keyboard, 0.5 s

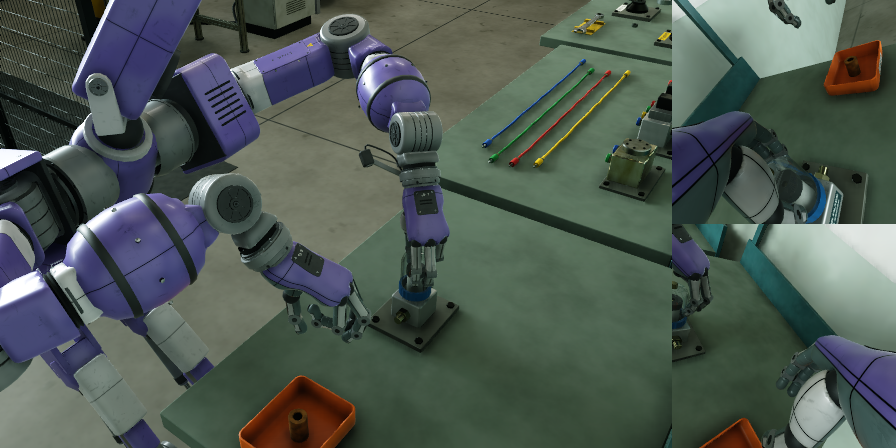R -30 588 600, 0 100 0, 99 0 -15, 46, tips 15 16 125, 24 77 125, 6 78 125, -10 40 66. L 115 670 814, 0 100 0, -13 0 99, 42, tips 17 -17 124, 24 -74 125, 6 -74 125, -10 -43 56. Base. Camera 780, -2 58 82, 100 3 0

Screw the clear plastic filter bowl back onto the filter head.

L> r1 e29 x15
